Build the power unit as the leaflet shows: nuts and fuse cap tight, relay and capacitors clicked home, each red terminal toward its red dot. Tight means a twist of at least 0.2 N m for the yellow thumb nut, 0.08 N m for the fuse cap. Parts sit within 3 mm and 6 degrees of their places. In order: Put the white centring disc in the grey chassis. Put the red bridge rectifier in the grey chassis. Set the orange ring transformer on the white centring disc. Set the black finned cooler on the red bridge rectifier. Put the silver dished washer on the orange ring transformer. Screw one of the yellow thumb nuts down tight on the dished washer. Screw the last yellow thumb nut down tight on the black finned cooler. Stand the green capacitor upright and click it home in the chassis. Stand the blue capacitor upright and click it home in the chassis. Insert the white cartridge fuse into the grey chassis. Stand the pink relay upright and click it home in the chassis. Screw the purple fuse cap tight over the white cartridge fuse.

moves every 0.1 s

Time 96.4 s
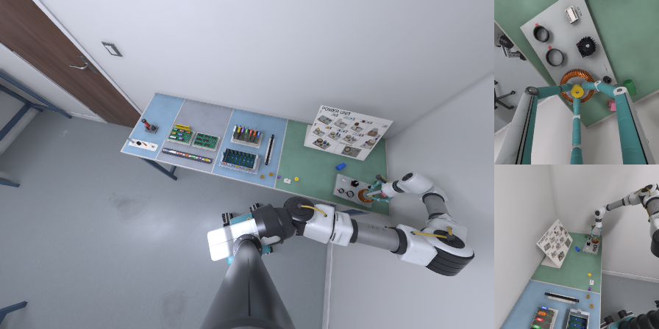C569 R684746292500600500598500519023t500484700i516509700m484510700e634628230

Rt500511496i484491494m517490494
Rt500512495i483490493m517490493
Rt500512496i483491494
hold
Ri483492494m516491494
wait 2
R498498501500521500500
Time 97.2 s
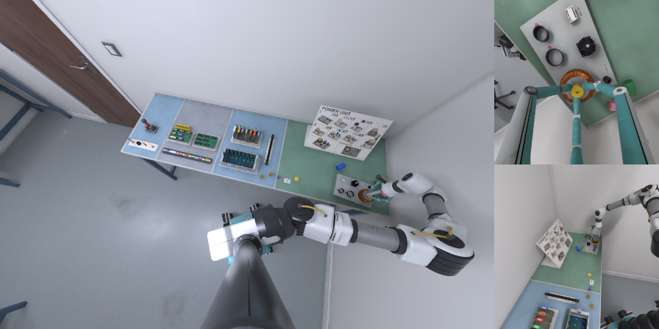C569 R684746292500600500598500519021t500485699i515509699m485509699e634628230

R499498501500543500500e503499511
R499498502500559500500
R499498502500564500500
R499498502500565500500
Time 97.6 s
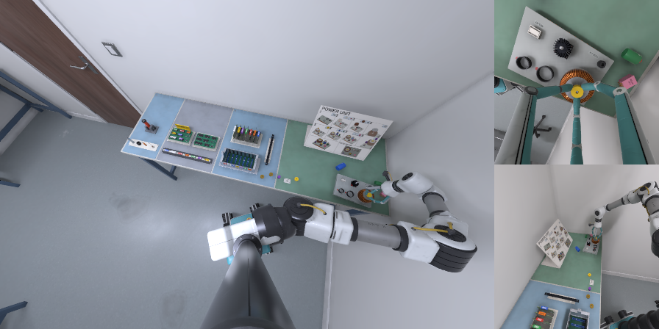C569 R684747293500600500589500454021t500485699i515509699m485509699e634625233

R499498501500565500500
R499498501499565500500e501494516
R499498501499565500500
R499498501500565500500
